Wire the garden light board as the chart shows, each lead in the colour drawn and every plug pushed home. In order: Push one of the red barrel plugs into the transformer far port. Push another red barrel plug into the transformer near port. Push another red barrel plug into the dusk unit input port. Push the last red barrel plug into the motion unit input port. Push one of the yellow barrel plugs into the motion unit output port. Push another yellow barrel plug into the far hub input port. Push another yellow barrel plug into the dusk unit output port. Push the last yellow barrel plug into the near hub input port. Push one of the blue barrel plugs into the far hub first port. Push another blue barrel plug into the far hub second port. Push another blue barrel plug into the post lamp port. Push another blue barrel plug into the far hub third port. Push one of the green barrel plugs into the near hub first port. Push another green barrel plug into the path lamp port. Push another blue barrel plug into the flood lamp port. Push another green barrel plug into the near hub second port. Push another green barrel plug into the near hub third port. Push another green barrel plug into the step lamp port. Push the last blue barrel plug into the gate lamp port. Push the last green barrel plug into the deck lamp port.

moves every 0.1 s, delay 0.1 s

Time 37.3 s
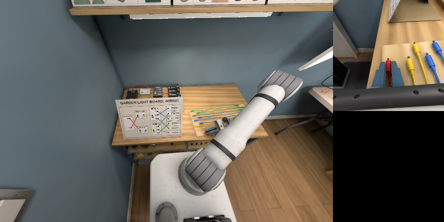C553 R572687339416553489487500599011e602567330

hold
R501496500
R501491500
R503483500501500498500
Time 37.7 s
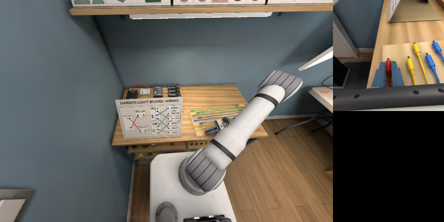C553 R572687339416553489487500599011e601567329

R506478501503499497500
R511471502505499496500
R516466502506498495500
R522459502509498493500
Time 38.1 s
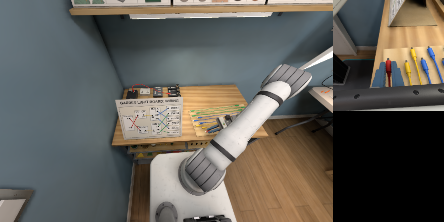C553 R574679340418557490486497599011e598558326

R526454503512497492500
R532448504515496490500
R538445505517495489500
R545442506519494488500
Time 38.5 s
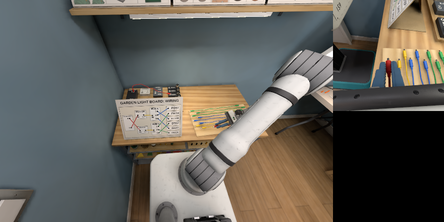C553 R585661341426567497481484597011e591542314

R549441507521493488500
R553442508523492488500
R556444508524491488500
R558446508525489489500
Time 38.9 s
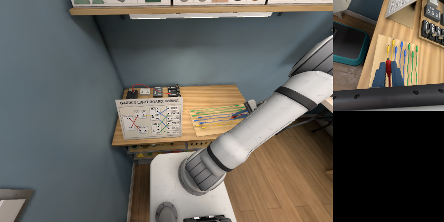C553 R604637343438578512468461586011e583529301

R558447509525488490500
R555448509525487492500
R551448510525486493500
R542450511525484494500
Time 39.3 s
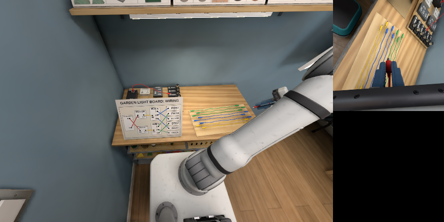C553 R627615346446579530448442563011e584527294

R531453512525483495500
R517458514524483496500
R504462516523483496500
R490466519522482497500
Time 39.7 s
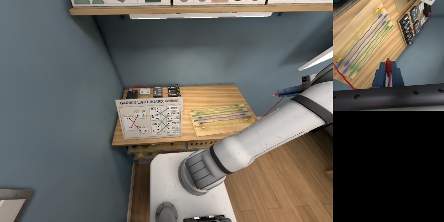C553 R640596351444571543433431527011e590531293

R477470520521482498500
R463476522520483498500
R451480523518484498500
R439484525516484499500
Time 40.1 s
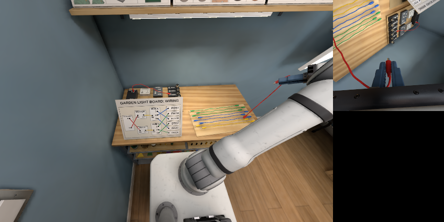C553 R633584359436561548427432489011e587530294

R432488526514485500500
R428492527513486501500
R425493527512487500500
R424494528512487500500
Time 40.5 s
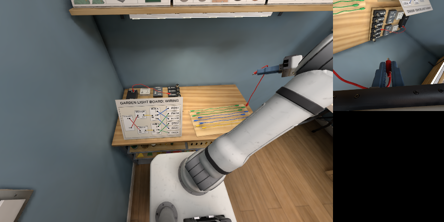C553 R607579369427552545432438461011e574523295

R424494528511488501500
R425495528511488501500
R425495527511488501500
R424495528512487500500
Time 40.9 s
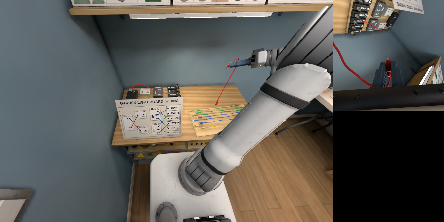C553 R573576382419544539442448438011e559518298

R425496528511487500500
R427498529511487501500
R429501528511488501500
R433504527510489501500
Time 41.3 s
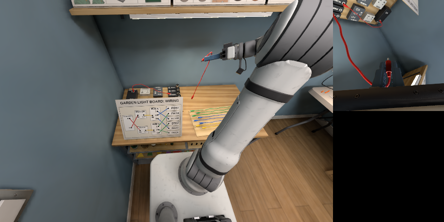C553 R547575392413539531453457423011e553518301

R439506525509490501500
R447508523508491501500
R454508521507492500500
R462509518506494500500
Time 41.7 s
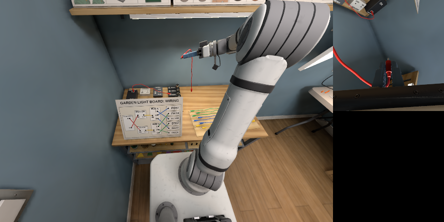C553 R522577403409535522466468412011e547520309

R469509515505495500500
R478510512504496501500
R484509509
R491507506501499500500
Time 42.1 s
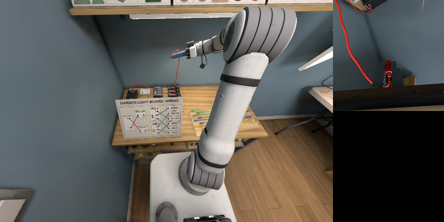C553 R509580409407534517473475407011e544523317

R495505503
hold
hold
R500500500
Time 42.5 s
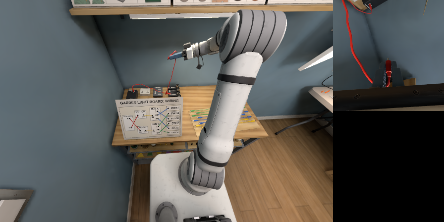C553 R506583411407533517474476406011e544524319

hold
hold
hold
hold
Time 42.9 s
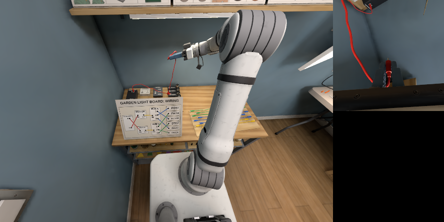C553 R506583411407533517474476406011e544524319

hold
hold
hold
hold
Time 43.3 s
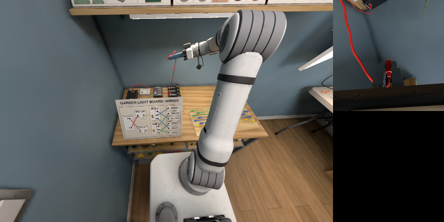C553 R506583411407533517474476407011e544524319

hold
hold
hold
hold
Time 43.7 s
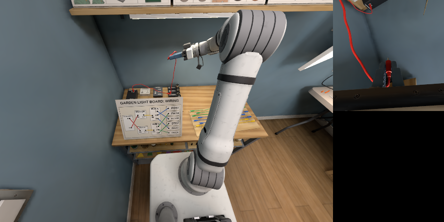C553 R506583411407533517474476407011e544524319

hold
hold
hold
hold
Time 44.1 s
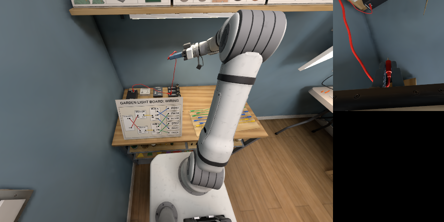C553 R506583411407533517474476407011e544524319

hold
hold
hold
hold
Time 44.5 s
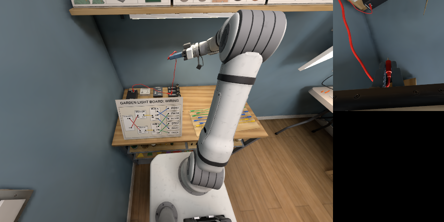C553 R506583411407533517474476407011e544524319

hold
hold
hold
hold
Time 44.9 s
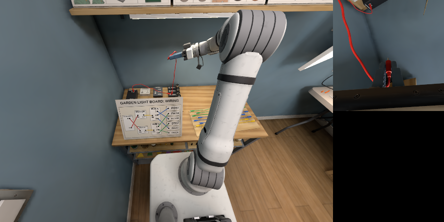C553 R506583411407533517474476407011e544524319

hold
hold
hold
hold
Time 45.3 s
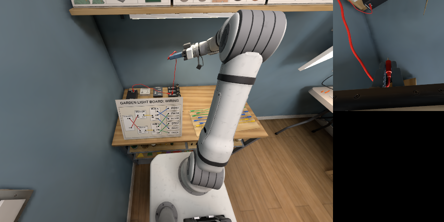C553 R506583411407533517474476407011e544524319

hold
hold
hold
hold
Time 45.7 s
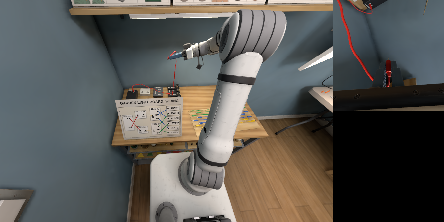C553 R506583411407533517474476407011e544524319

hold
hold
hold
hold
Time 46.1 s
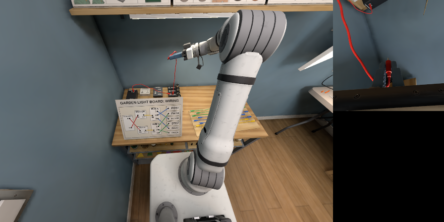C553 R506583411407533517474476407011e544524319

hold
hold
hold
hold
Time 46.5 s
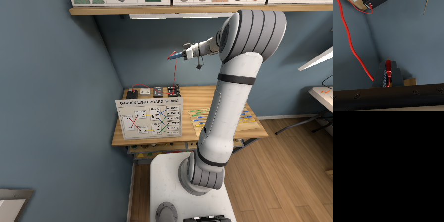C553 R506583411407533517474476407011e544524319

hold
R503501500
R505501499
R507501499501499500500
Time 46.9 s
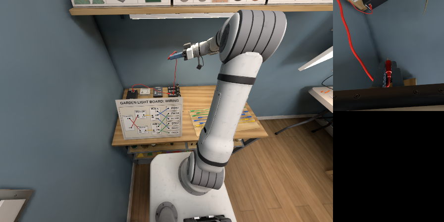C553 R507583411407533517474476406011e544524319

R506501499
R506501500
R506503500
R503511500
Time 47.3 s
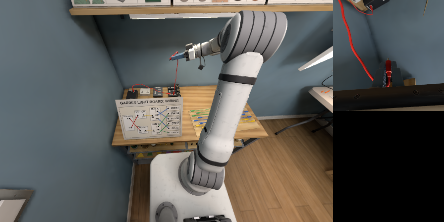C553 R510584411407533516475476406011e545525320

R499521500
R493527501
R487528502500501499500
R479525501499502497500
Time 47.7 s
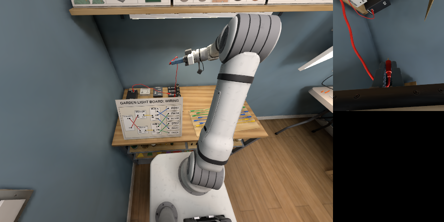C553 R508592411407533516475476406011e545527322

R470522500499502496500
R458522500498503494500
R447525501498504493500
R442529501498504492500
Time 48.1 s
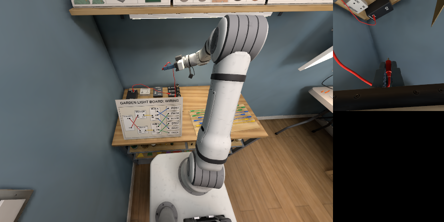C553 R495602412410539519470476408011e540527324

R442532501498505491500
R445536501497506489500
R446538500498507488500
R448541500498507487500
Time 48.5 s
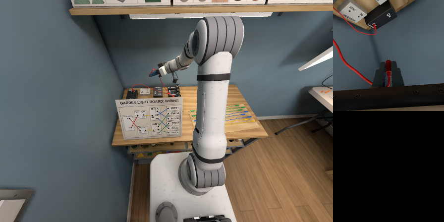C553 R469617413419554524460478411011e526529326

R450543500498507486500
R452545501498507485500
R454544501498508485500
R457544500499507485500
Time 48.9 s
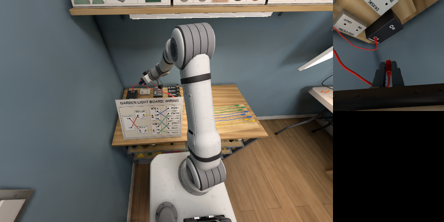C553 R452633413432567528449483415011e516532329

R461542500499506486500
R466540499500505486500
R471536499500505487500
R477532499501504490500
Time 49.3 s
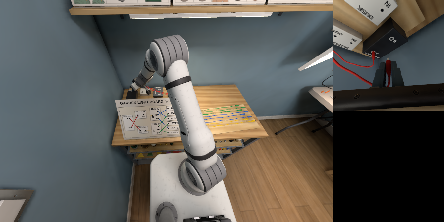C553 R437650413449580532440493420011e501540333

R482528500501503493500
R488525499500502495500
R492521499500502497500
R496512499
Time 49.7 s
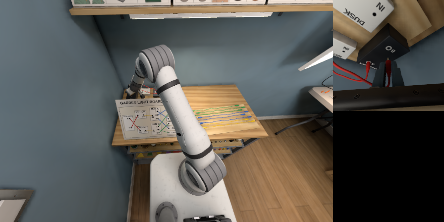C553 R430661413458584534437500422011e492548335

hold
hold
hold
R500500500
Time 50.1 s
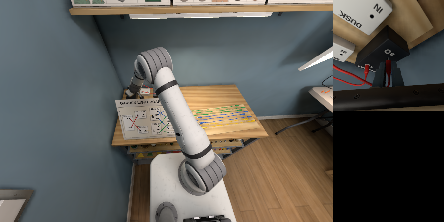C553 R430663413459584534436500423011e490550336

hold
hold
hold
hold
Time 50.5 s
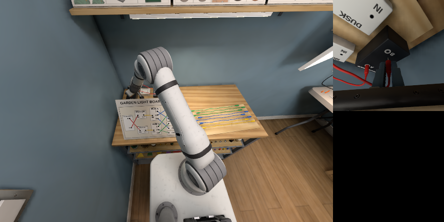C553 R430663413459584534436500423011e490550336

hold
hold
hold
hold
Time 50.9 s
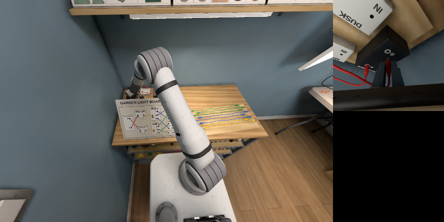C553 R430663413459584534436500423011e490550336

hold
hold
hold
hold
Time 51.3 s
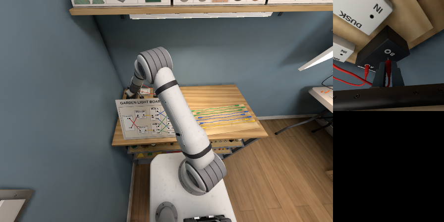C553 R430663413459584534436500423011e490550336

hold
hold
hold
R500503500
R501507500
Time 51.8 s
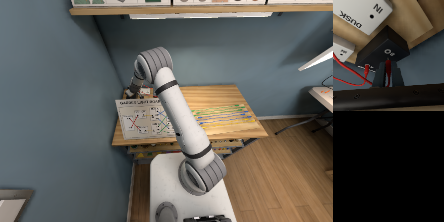C553 R430663413459584534436500423011e490550336

R501509500
R501509500
R500509499
R500509500
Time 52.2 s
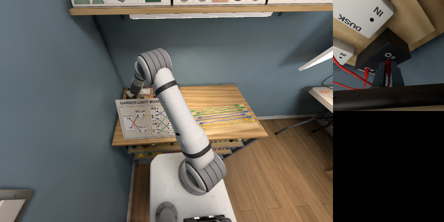C553 R430666413459584534436500423011e489552337

R500509500
R501510500
R501513500
R501515499
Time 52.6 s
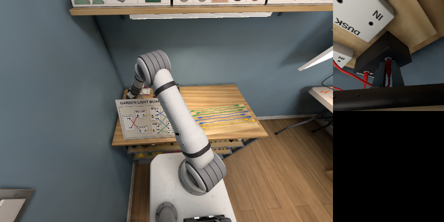C553 R430669413458584535436500423011e489554339

R500514500
hold
R500506500
R501503500
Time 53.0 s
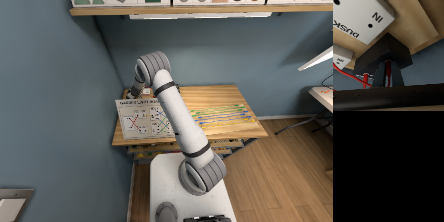C553 R429671413458584535436500423011e488554339

R501502499
R501502499499500499500
hold
hold
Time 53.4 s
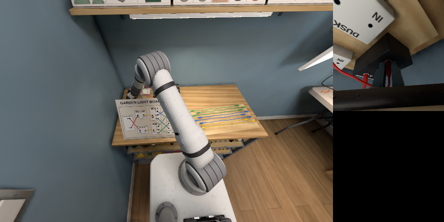C553 R430670413459584534436500423011e488554339

hold
hold
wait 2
R501501500500500499510
R501498500500500500508
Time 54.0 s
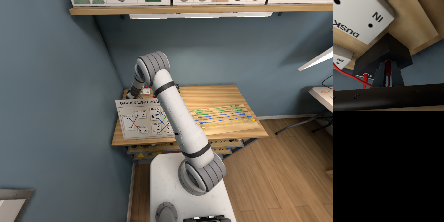C553 R430671413459584534436500423011e488554339

R505488497
R511475494499500499500
R516469493497498496500
R520471496495496492500
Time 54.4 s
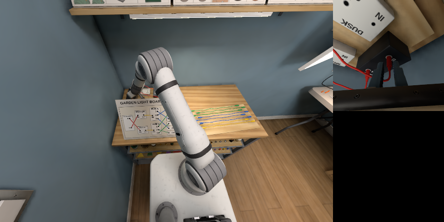C553 R432664412459585533436500423019e490550337

R522474499493496489500
R527476503490494485500
R534479507487491479500
R543486513486489474500
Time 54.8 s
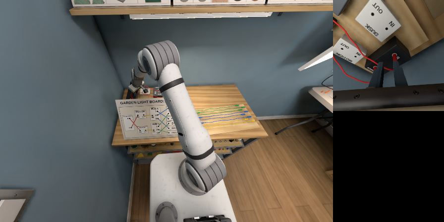C553 R442654412472594521443501418019e495544334

R548492516486489472500
R551498517487488472500
R553502518488487471500
R553507519489487471500
